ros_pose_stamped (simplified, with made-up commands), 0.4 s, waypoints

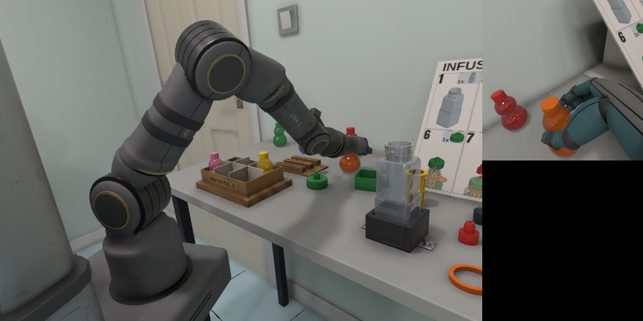R 540 -304 63, 85 23 -48, 22 -97 -6, 37, tips 13 13 105, 18 63 105, 3 63 106. Base. Camera -290 -384 314, 86 42 -29, 40 -91 -13
pose: {position: {x: 0.5404, y: -0.3036, z: 0.0629}, orientation: {x: -0.858, y: -0.082, z: -0.501, w: 0.084}}
gripper: {position: 0.0372}
thumb: {thumb_x: 0.0128, thumb_y: 0.0133, thumb_z: 0.1045}
index: {index_x: 0.0181, index_y: 0.0630, index_z: 0.1052}
middle: {middle_x: 0.0031, middle_y: 0.0632, middle_z: 0.1057}
base: {forward: 0.0000, left: 0.0000, turn_left: 0.000}

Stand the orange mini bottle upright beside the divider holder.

pose: {position: {x: 0.5408, y: -0.3044, z: 0.0629}, orientation: {x: -0.858, y: -0.082, z: -0.501, w: 0.084}}
gripper: {position: 0.0612}
thumb: {thumb_x: 0.0128, thumb_y: 0.0019, thumb_z: 0.1045}
index: {index_x: 0.0181, index_y: 0.0762, index_z: 0.1052}
middle: {middle_x: 0.0031, middle_y: 0.0764, middle_z: 0.1054}
